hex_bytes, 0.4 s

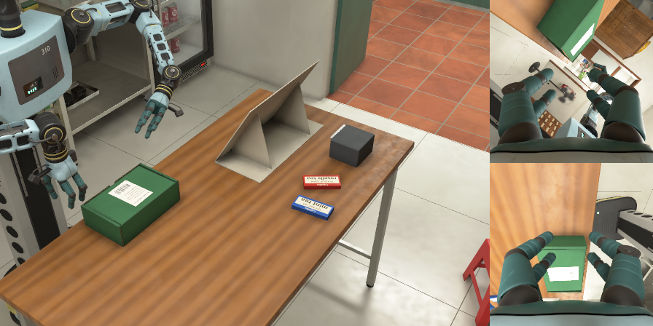R -487 1017 1178, 1 100 1, -82 0 57, 50, tips 19 -33 131, 19 33 131, -19 34 131, -19 -34 131. L -328 1047 1548, -31 36 -88, 45 -76 -48, 50, tips 19 33 131, 19 -33 131, -19 -33 131, -19 33 131. Base. Camera 1984, 0 61 79, 100 0 0

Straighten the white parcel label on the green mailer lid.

8087FA7FE8008008008E38008008008008008008008008008008008008087FF7F68008008008EB800800800800800800800800800800800800800800800
